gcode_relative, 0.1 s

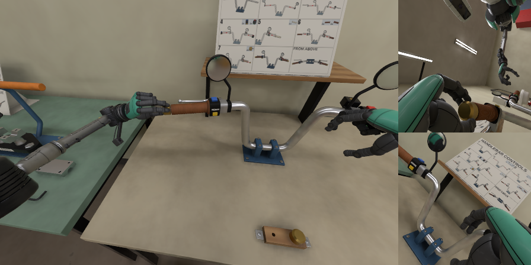R 423 -340 265, 43 17 -89, 83 32 46, 54, tips 15 12 124, 23 81 125, 6 81 125, -10 41 66, -22 40 59. L 554 142 256, 27 -96 -12, 59 26 -77, 27, tips 15 -25 124, 24 -67 126, 6 -67 125, -10 -40 61, -21 -40 55. Base. Head 3 34. Camera 143 4 524, 75 4 -66, 5 -100 -1

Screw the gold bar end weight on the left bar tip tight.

T1 G91 G1 X0.0 Y0.0 Z0.0 A0.0 B0.0 C0.0 S53.1
T2 G91 G1 X-0.2 Y-0.4 Z-0.2 A1.8 B-11.8 C-0.2 S12.4
T2 M100 (little) -0.2 -0.2 -1.3
